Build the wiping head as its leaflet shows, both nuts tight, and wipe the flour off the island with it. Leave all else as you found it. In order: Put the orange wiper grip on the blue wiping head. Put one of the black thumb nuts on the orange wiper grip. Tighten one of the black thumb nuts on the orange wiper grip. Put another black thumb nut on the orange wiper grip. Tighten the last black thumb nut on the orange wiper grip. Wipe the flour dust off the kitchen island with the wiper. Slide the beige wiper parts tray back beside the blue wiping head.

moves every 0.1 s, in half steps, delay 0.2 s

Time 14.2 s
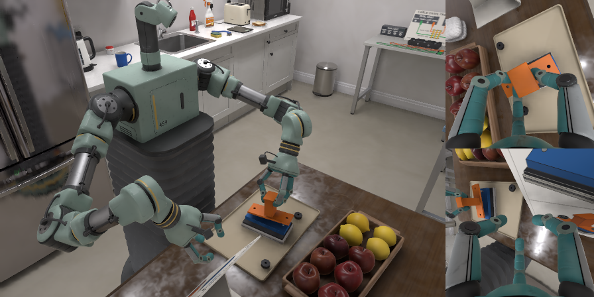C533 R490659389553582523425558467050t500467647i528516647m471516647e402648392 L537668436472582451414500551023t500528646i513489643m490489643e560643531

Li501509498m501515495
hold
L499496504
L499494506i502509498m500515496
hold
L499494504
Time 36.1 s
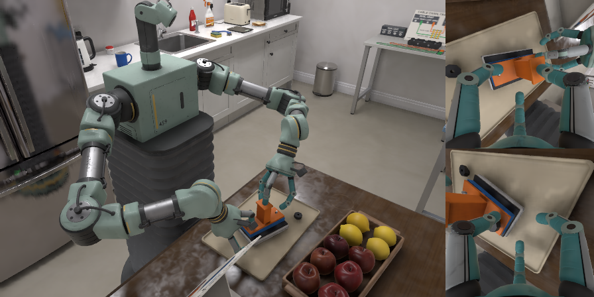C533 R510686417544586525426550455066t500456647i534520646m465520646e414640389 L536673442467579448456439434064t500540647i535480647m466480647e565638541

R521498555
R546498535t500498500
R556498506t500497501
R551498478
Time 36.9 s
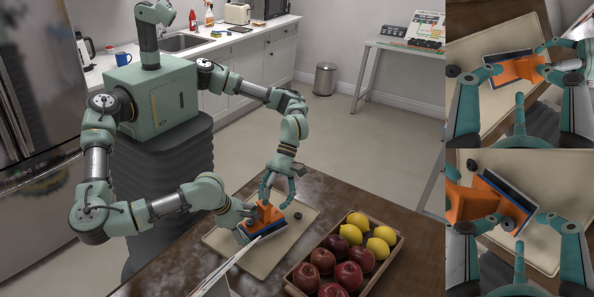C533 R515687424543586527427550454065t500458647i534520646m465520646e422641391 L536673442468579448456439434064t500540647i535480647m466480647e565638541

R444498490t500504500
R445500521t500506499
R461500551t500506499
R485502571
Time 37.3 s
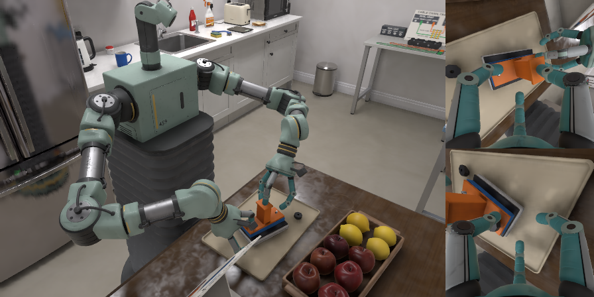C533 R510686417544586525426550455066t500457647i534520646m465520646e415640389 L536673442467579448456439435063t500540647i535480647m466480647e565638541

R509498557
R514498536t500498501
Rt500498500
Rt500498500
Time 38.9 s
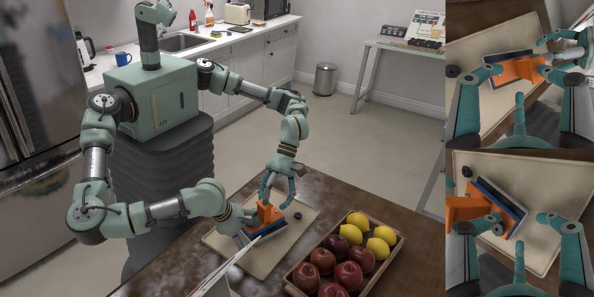C533 R513687418543586526427550454066t500457647i534520646m465520646e418640390 L536673442468579448456439434064t500540647i535480647m466480647e565638541

R475500559500496502500t500504499
R504502564
R535498545
R552500524t500497501
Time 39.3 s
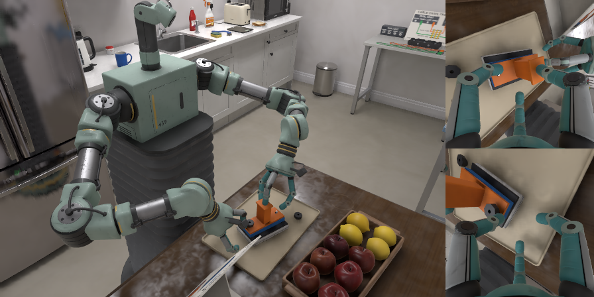C533 R506687421543586526426551455062t500462647i534520646m465520646e413640389 L536673442468579448456439434063t500540646i535480647m466480647e565638541

R553498492t500496501
R545500467t500494501
R522498448t500496501
R495500442
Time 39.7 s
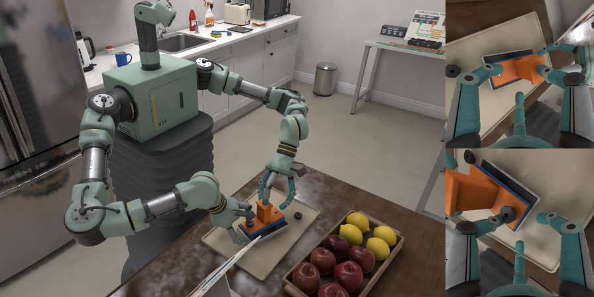C533 R513687427542587527427550453063t500461647i534520646m465520646e422641391 L536673442468579448456439434064t500540647i535480647m466480647e565638541

R467498459
R454500479
R459500494t500505499
Rt500506499
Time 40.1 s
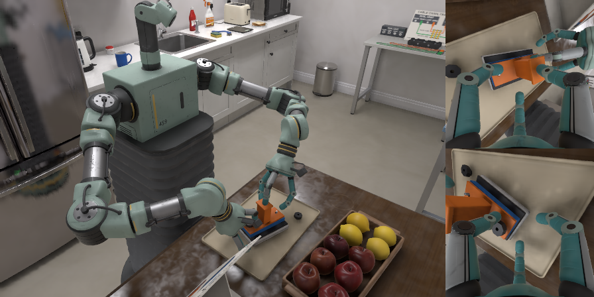C533 R513687419543587526427550454067t500455648i534520646m465520646e418640390 L536673442468579448456439434064t500540647i535480647m466480647e565638541

Rt500506498
Rt500507498
Rt500508498
hold
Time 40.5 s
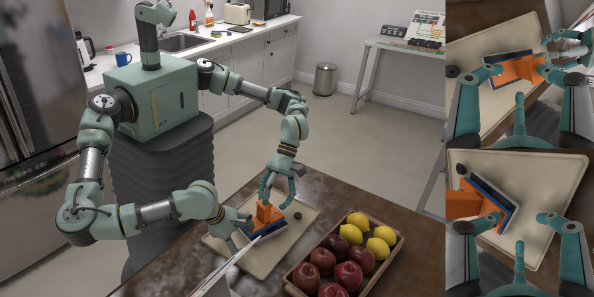C533 R510687417543587525426550455066t500456647i534520646m465520646e416640389 L536673442467579448456439435064t500540647i535480647m466480647e565638541

Rt500509499
R488500514
R484500517t500510498
R481500519
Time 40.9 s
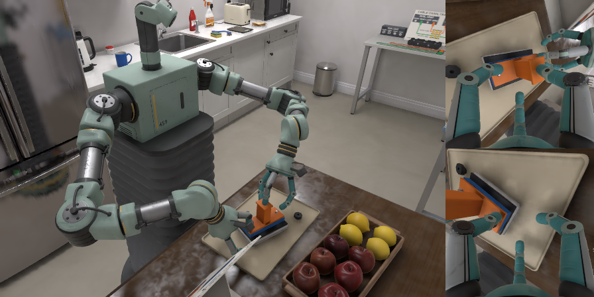C533 R510687417543587525426550455066t500457647i534520646m465520646e416640389 L536673442467579448456439435064t500540647i535480647m466480647e565638541

R479502523502492502500
R478502526502490502500t500509498
R478502528t500508499
R480502527
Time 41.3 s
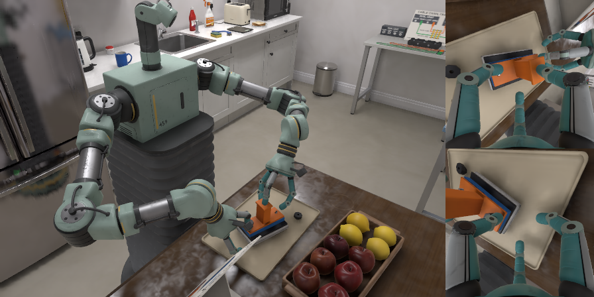C533 R509687418543587525425550456064t500460646i534520646m465520646e414640389 L535673442467579448455439435064t500540647i535480647m466480647e565638541

R488498516t500499500
R496500513t500494501
R498500514t500493501
R500500514t500495501
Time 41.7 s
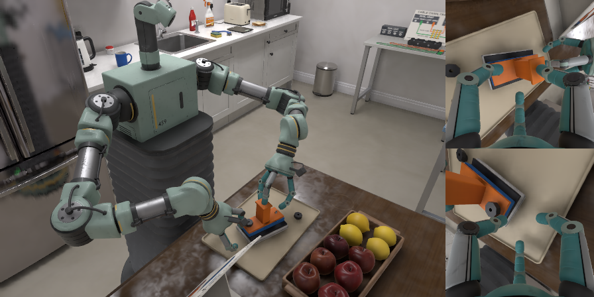C533 R505687422542587527427550454060t500466645i534520646m465520646e413640389 L535673442468579448455439434064t500540647i535480647m466480647e565638541

R500500516 Lt500483497
R504500516
R506498515
R508498515
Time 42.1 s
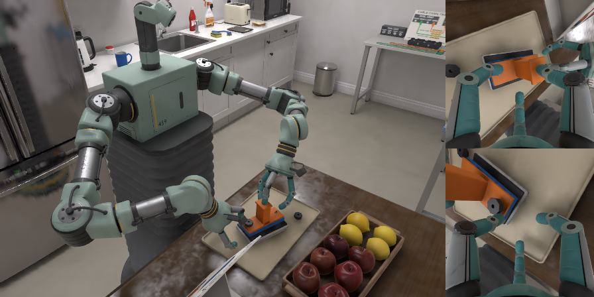C533 R505687424542587528427550453063t500461646i534520646m465520646e414641389 L535673442467579448455439435064t500540647i535480647m466480647e565638541

R510498513
R510498513
R511498508
R513500508 Lt500484498
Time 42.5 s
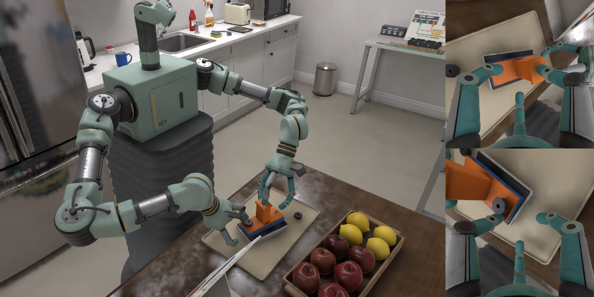C533 R506687427542587528427550453064t500460646i534520646m465520646e416641390 L535673442467579448455439435064t500540647i535480647m466480647e565638541

R515500504
R517500503
R516498501
R516500498
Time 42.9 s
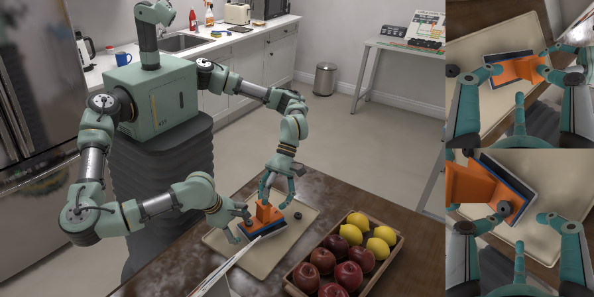C533 R508687428542587528427550453064t500460646i534520646m465520646e418641390 L535673442467579448455439435064t500540647i535480647m466480647e565638541

R514500496 Lt500483497
R513500492
R515498490
R514498488
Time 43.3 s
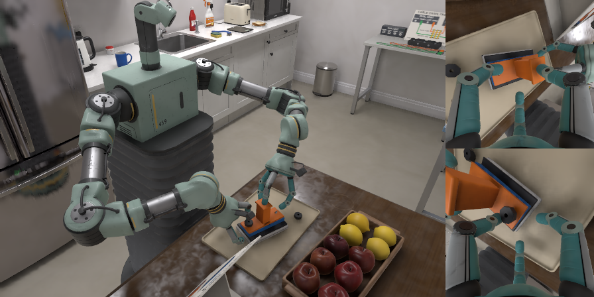C533 R511687428542587528427550453064t500460646i534520646m465520646e420641390 L535673442467579448455439435064t500541647i535480647m466480647e565638541

R514498484
R508500485
R505500483t500502500
R503500481t500503500
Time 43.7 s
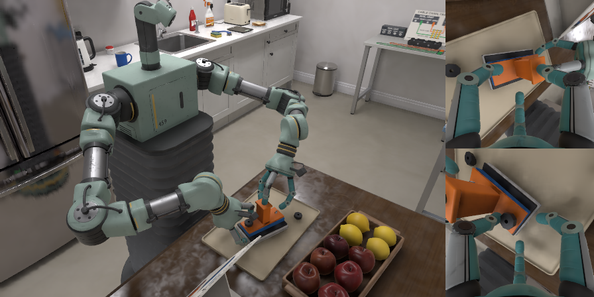C533 R513687426542587528427550453065t500458647i534520646m465520646e422641391 L535673442467579448455439435064t500541647i535480647m466480647e565638541

R501498480t500504500
R499498478t500506499 Lt500482497
R495500479t500507499
R493500481t500508499
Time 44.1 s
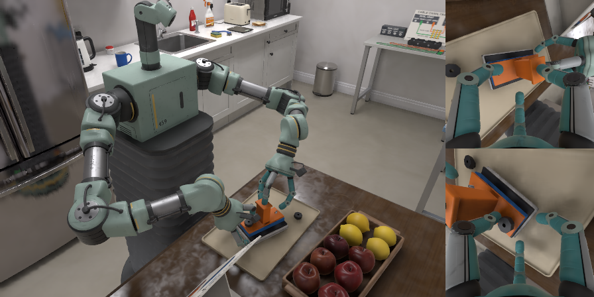C533 R514687424542587528427550453067t500456647i534520646m465520646e422641390 L535673442467579448455439435064t500541647i535480647m466480647e565638541

R489500481t500509498
R485500482t500511498
R483500482t500512498
R500500500500500500500t500515498 L498498498500500500500t500481496
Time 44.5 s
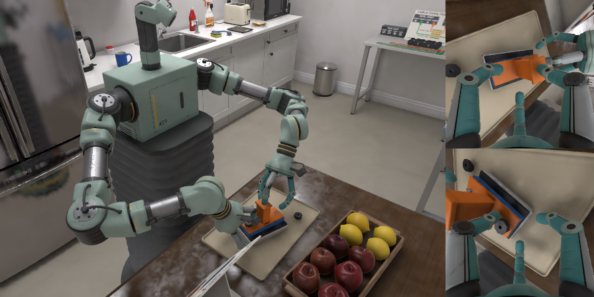C533 R514687422542587528427550453068t500454647i534520646m465520646e421640390 L535673442467579448455439435064t500541647i535480647m466480647e565638541

Rt500517497
Rt500518497
Rt500516496
Rt500515497 Lt500489497
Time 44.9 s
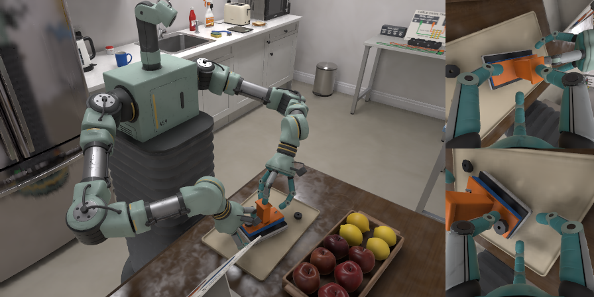C533 R514687422542587528428550452066t500457647i534520646m465520646e421640390 L535673442466578447456437436060t500535646i535480647m466480647e565638541

R491500497t500515496 Lt500491498
Rt500515497 Lt500493498
Lt500494498
Rt500515497 L498508502t500495498
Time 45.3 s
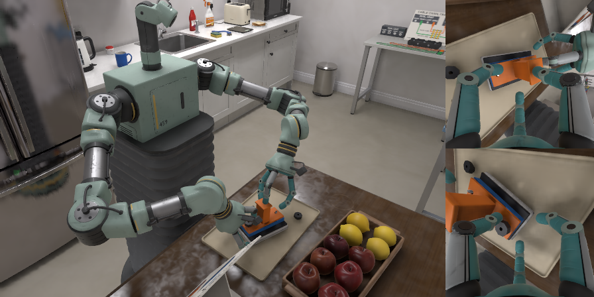C533 R515687423542587527428550452064t500459647i534520646m465520646e422640390 L535672442467578447455438436059t500533646i535480647m466480647e565638541

Rt500511498i499499500m501499500 Lt500496499
R493490495t500503499i492495500m508495500 L498508502t500497499
R497476494t500501500i490494500m510494500 L498510502t500497499
R495470491t500501500i490494500m510494500 L498514502t500498499
R486470490t500506499i497499499m503498499 L498516502
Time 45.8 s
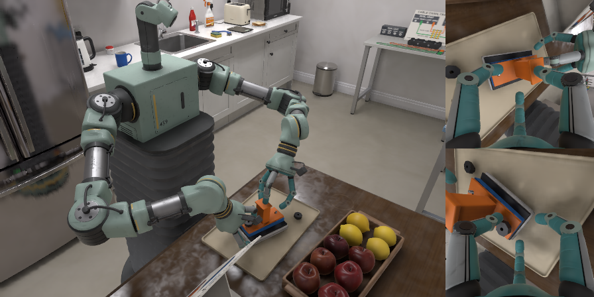C533 R515686422541587527427550452056t500459647i529517646m471517647e422640390 L535673442467578448455438435061t500536646i535480647m466480647e565638541

R479476485t500518496i486492494m514492494 L498518502t500499500
R477480481t500528491i475486486m525486486 L496518503
R476482477501506504500t500501501i499499501m501500501 L496518501t500499501
R478484477502514510500t500498503
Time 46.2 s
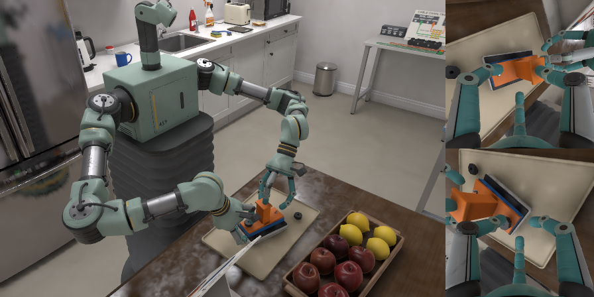C533 R512682420542587527427550453023t500475643i515509642m485509642e419637389 L536673442467578447456437436063t500538645i535480647m466480647e565639542

R483484482500522516500i514508508 Lt500498501
R488486490501530522500
R498490502500538528500
R511496517501544532500
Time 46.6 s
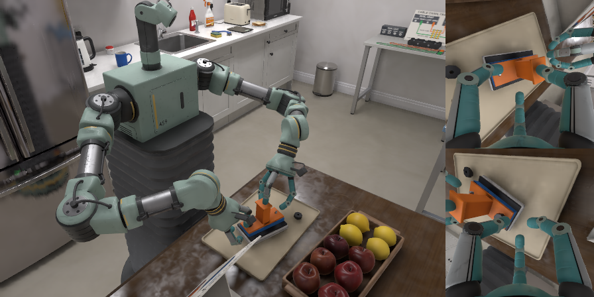C533 R509679417538589524420545461035t500473646i522512646m479513646e419634388 L536673442467578446456437436063t500540646i535480647m466480647e565639542

R523502533502550536500t500501500
R533506543500554540500 Lt500498502
R536508549500554540500
R536508547500550538500
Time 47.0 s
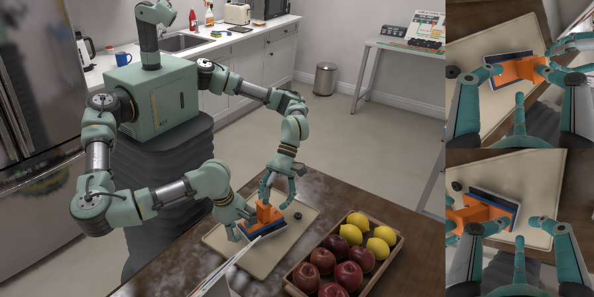C533 R512680420525595516405528485036t500474646i522513647m478513646e430631390 L536673442467578446456437436064t500540646i535480647m466480647e565639542

R528508536501540530500 Lt500497501
R518508524501528522500 L493516497
R508506513500518512500
Lt500496500
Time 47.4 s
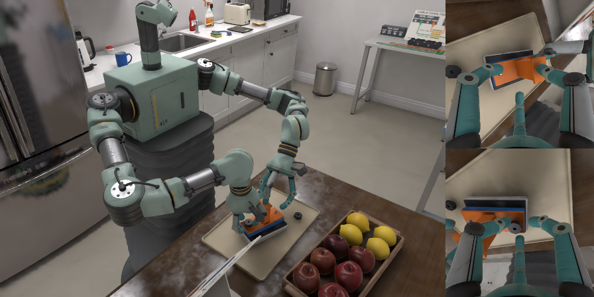C533 R517681427510599512401509509035t500474646i522513647m478513646e445628394 L536673443466577446456437436064t500541647i535480647m466480647e565639543

hold
hold
hold
hold
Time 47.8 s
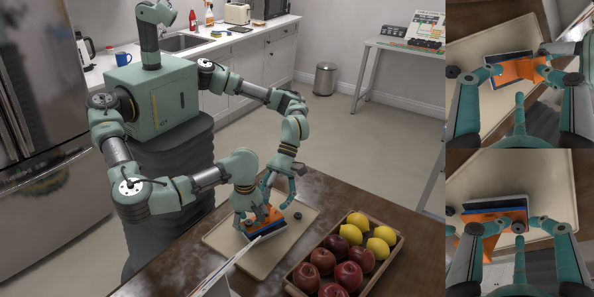C533 R517682428508599511401507513035t500474646i522513647m478513646e447628395 L536673443466577446456437436064t500540647i535480647m466480647e565639543

hold
R495500497
Lt500496500
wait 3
Rt500504500i496498500m503498500
hold
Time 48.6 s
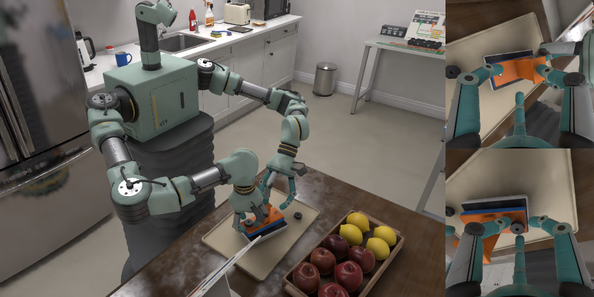C533 R517682427508599511401507513035t500474646i522513647m478513646e447629395 L536673443466577446456437436064t500540647i535480647m466480647e565639543

Rt500504500i496498500
Rt500499500i496497500m503498500
Ri496497500m503498501
Ri496497500m503498501
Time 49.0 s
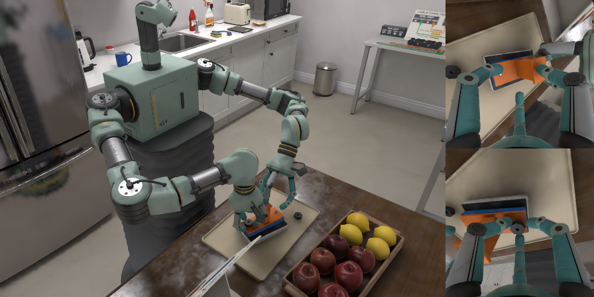C533 R517682427508599511401507513029t500476647i518511647m481511646e447628395 L536673443466577446456437436064t500540647i535480647m466480647e565639543

Ri495498500m504498500
Ri495498500m505497500
Ri499500500m505497500
Rt500508497i490495495m510494495
Rt500518492i478488485m521488485
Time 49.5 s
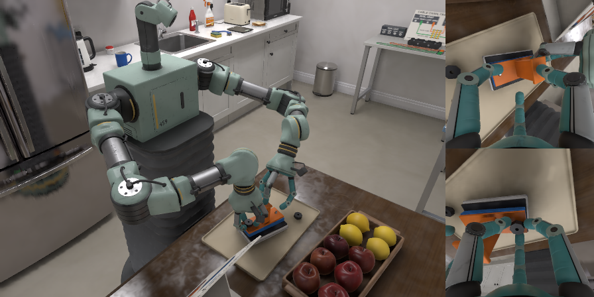C533 R517682427508599511401507513023t500475647i515508647m485509648e447628395 L536673443467577446456437436064t500540647i535480647m466480647e565639543

Rt500520490i475486482m524486482
R500498500502504500500m523486484
R504496501502518500500t500520491i475486482
R507494503502534500500t500522489i472484479m523482482
R505494503502544500500t500524488i469482476m525480479
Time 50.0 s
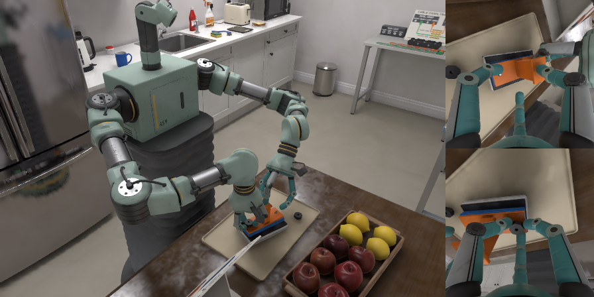C533 R517682427508599511401506516020t500477646i514508647m489510646e447629395 L536673442466577446456437436064t500540646i535480647m466480647e565639543

R505494503502550498500t500525487i467482473m526477477
R503494504500552498500
R505494503500552498500i466484473m522474478
R505494503500552498500i466486473m518473480
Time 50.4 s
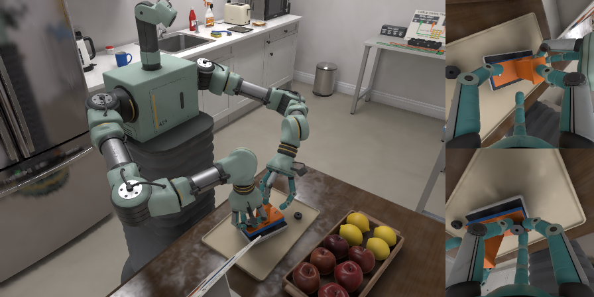C533 R517682427510599509407506537018t500479645i514505646m493513644e447630396 L536673442467577446456437436063t500539646i535480647m466480647e565639543

R505494503502550498500m515472481
R505492503502544498500t501524487i466489475m513471482
R505492503502536498500
R506492501500530498500t501525486i465491475m511469482
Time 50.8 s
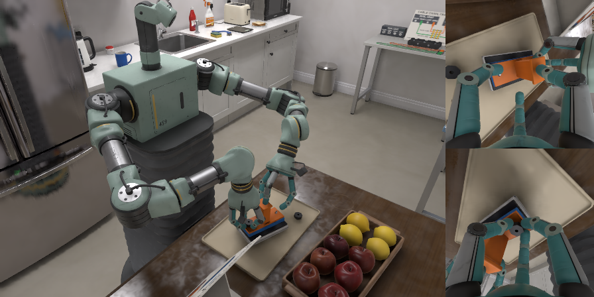C533 R517682427512599506422506562017t500479645i514503645m497513643e446632396 L536673442467577446456437436063t500539646i535480647m466480647e565639543

R504494501500524498500 Lt500498501
R507492503500516498500t501526485i469490477m509468483
Rt500523487i479489483m521481480
hold
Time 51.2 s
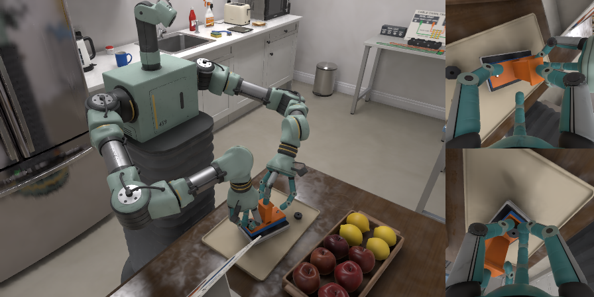C533 R516682427513599503434506575006t500481644i504501641m497510642e446633396 L536673442467577446456437436063t500539646i535480647m466480647e565639543

hold
Rt500522488i475490481m515481484
Rt500517491i481494486m510489490 Lt500499502
R502494514500494498500t500506498i493500496m501496498
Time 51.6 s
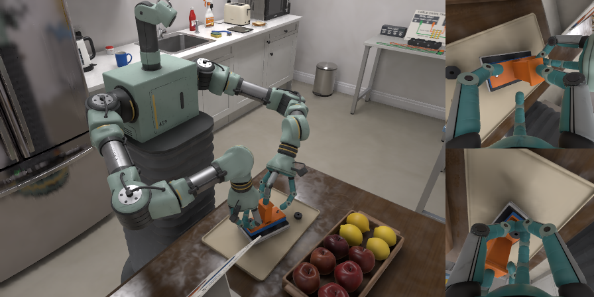C533 R517682426513599503435507576005t500487642i505492639m507506636e446633396 L536673442467577446456437436063t500539646i535480647m466480647e565639543

R505492519500486498500t500497501i503505501m495502502
R507492519500478498500t500496500i504506501m494503502 Lt500499501
R507492517502472500500t500496500i504506502m493503503
R504496514502464500500t500497499i504506501m492502503
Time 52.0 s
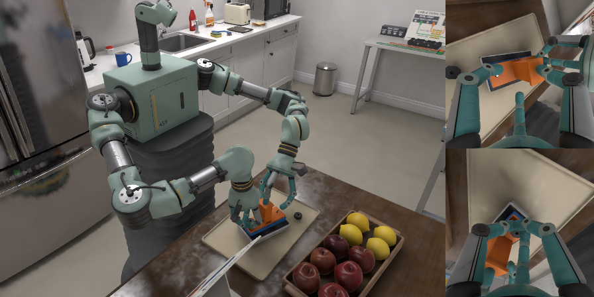C533 R518681427514599503432507573011t500482644i509492640m507508636e447633396 L536673442467577446456437436063t500540647i535480647m466480647e565639543

R502498510500456500500t500492500i509512503m481508507e507498503
R499502506500450500500t500489502i511515504m474510509
R498502502500448500500t500489503i512517505m470512510 Lt500498500
R498504500500448500500t500497502i511515504m469510509
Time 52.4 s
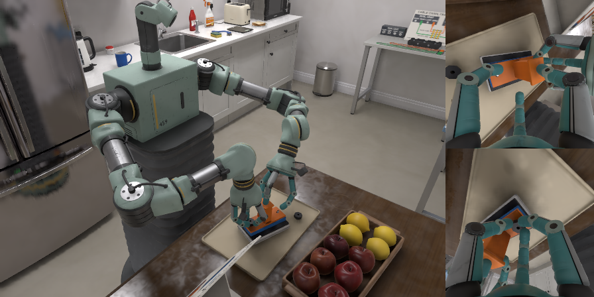C533 R519680429513599506419507559018t500476644i518499642m499510638e448632396 L536673443467577446456437436064t500541647i535480647m466480647e565639543

R498506500500448500500t500503501i502508502m477503506
R498498498500448498500t500505500i497502500m497496501 Lt500496500
R498498498500448498500m507494499
R498498498500460498500
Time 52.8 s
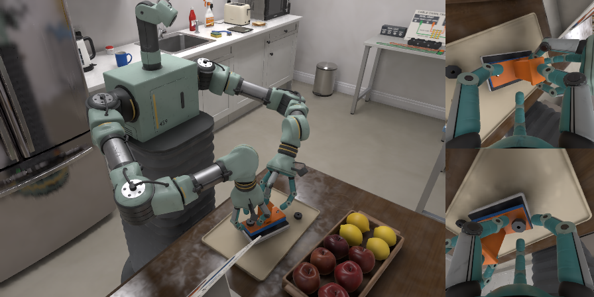C533 R519681429510599510405507530047t500472647i526515647m468517648e448630396 L536674443467577446456437436065t500542647i535480647m466480647e565639543

R498498498500476500500 Lt500496500
Lt500495500
hold
hold
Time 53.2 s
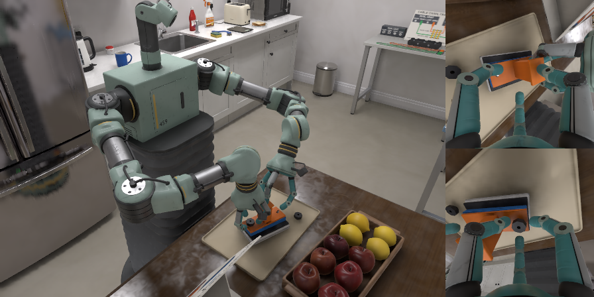C533 R519681429509599511401507513038t500474647i524514646m476513647e448628396 L536674442467577446456437436064t500541647i535480647m466480647e565639543

Rt500502500i499499500m501500500
Rt500505500i496498500m504498500
hold
Rt500505500i496498500m504498500
Rt500505500i496498500m504498500 Lt500495500
Rt500506500i496498500m504498500
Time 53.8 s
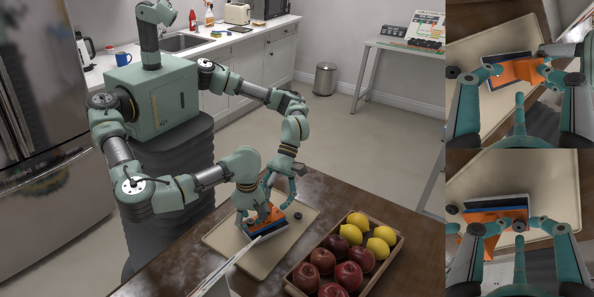C533 R519681429508599511401507513031t500477647i520512646m479512647e449628396 L536674442467577446456437436064t500541646i535480647m466480647e565639543

Rt500500499i496498500m504498500
Rt500500499i499499500m504497500
Ri501500500m504497500
Rm504497500
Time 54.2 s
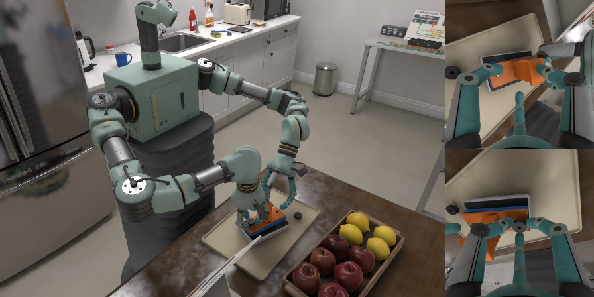C533 R519681429508599511401507513025t500479648i518511647m483510647e449628396 L536674442467577446456437436064t500540646i535480647m466480647e565639543

Rt500503499i497498499m502499499
Rt500514494i483491491m515492491
Rt500523488i472484482m526485481
Rt500528484i468482475m532482474 Lt500495501
Ri469482476m531483475
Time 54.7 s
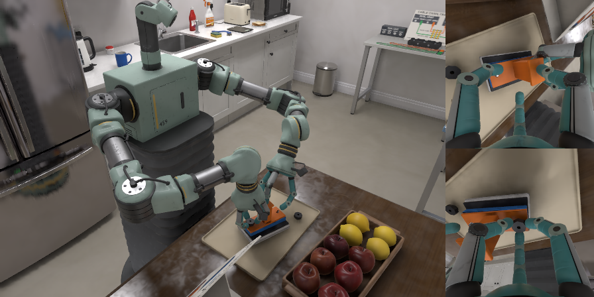C533 R519681429508599512401507513020t500480646i516509646m487507646e449628396 L536674442467577446456437436064t500540646i535480647m466480647e565639543

R493498497500510500500i469482477
R491500493500528500500t500526486
R491500493500542500500 Lt500494500
R491500493500550500500
R491500491500552500500t500526485i467485477m528483477
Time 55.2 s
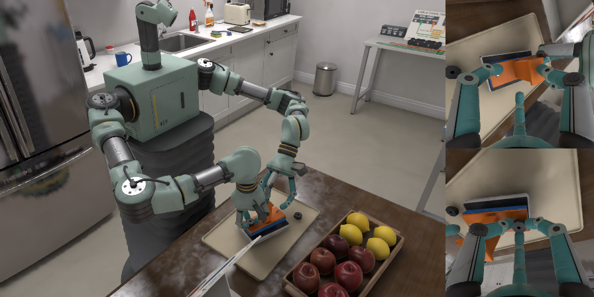C533 R518681429509599511402507520019t500480646i517508646m488507645e448629396 L536673442467577446456437436064t500541647i535480647m466480647e565639543

R491500491500554500500
R491500491500556502500 Lt500493499
R491500491500556502500 Lt500492499
R491500493500556502500i466488477m526480477
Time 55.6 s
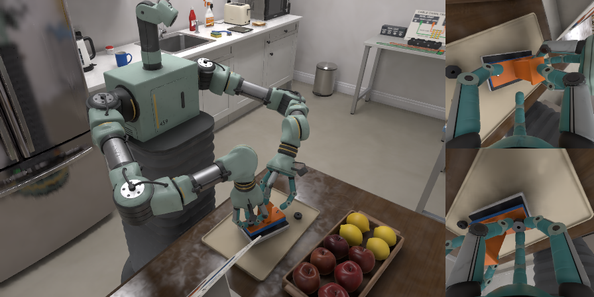C533 R518681429512599508411507545019t500479646i518506646m489508645e447631396 L536673442467577446456437436065t500541647i535480647m466480647e565639542

R493500495500554500500t500527485i468490479m528479476 Lt500492499
R493500497500544500500
Ri468492479m527476475
hold
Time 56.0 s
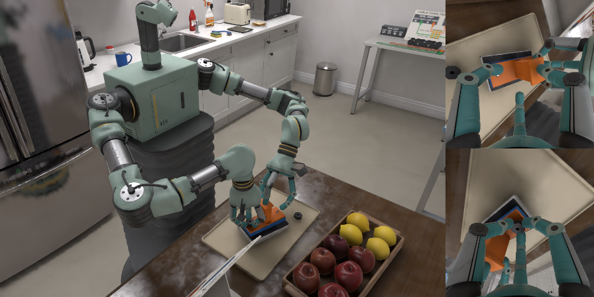C533 R518681429514599504428507569019t500480646i516504645m489511645e447633396 L536673442467577446456437436064t500540647i535480647m466480647e565639542

Ri471489480m524474476 Lt500492499
hold
Ri473488481m524473476
R495500493500502502500t500518491i481492489m519482485
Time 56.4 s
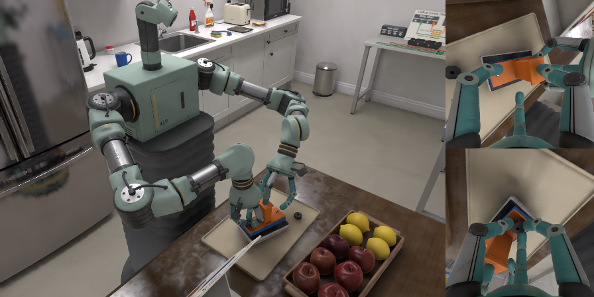C533 R518681429514599503433507574017t500479646i512507644m490511645e447633396 L536673442467577446456437436064t500541647i535480647m466480647e565639542

R497500492500496502500t500505498i495498498m504495498
R498500490500486502500t500499500i501501500m499501500
R498500490500474500500t500498500i502501500m498501500 Lt500491499
R499502492500462500500t500497500i503502500m498501500e502496500
R499502494500456500500t500496500i505502500m496502500e502496500
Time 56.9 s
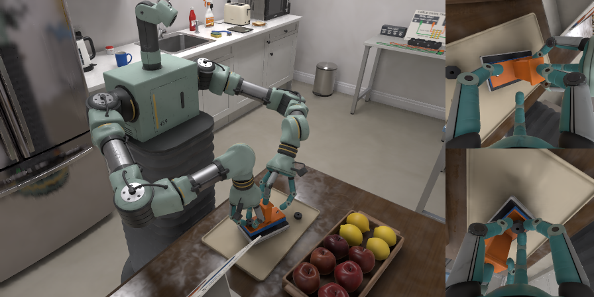C533 R518681428513599504430506571021t500478646i514508645m488512646e447633397 L536673442467577446456437436064t500540647i535480647m466480647e565639542

R499500496500452500500t500497500i506503501m493501500 Lt500492499
R499498496500452498500t500499500i506503501m491500500
R497496496500456498500m493499500
R498498498500470500500i503501501m497499500
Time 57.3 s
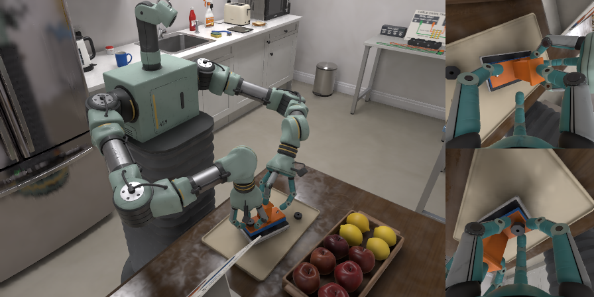C533 R518682428511599508413506549032t500474646i519511645m480514646e447631396 L536673442467577446456437436063t500540646i535480647m466480647e565639542

R498498500500484500500
Ri501501501
Lt500493500
hold
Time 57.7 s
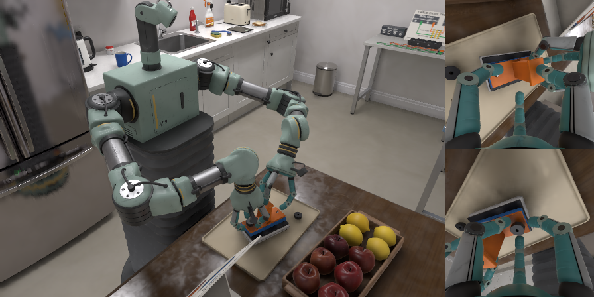C533 R518682428510599509407506537036t500474646i522512646m477513646e447630396 L536673442467577446456437436063t500540646i535480647m466480647e565639542

Rt500501500i499499500
Rt500505500i496497500m503498500
hold
Rt500505500i496498500m503498500
Rt500505500i495498500m504498500
Rt500499500i495498500
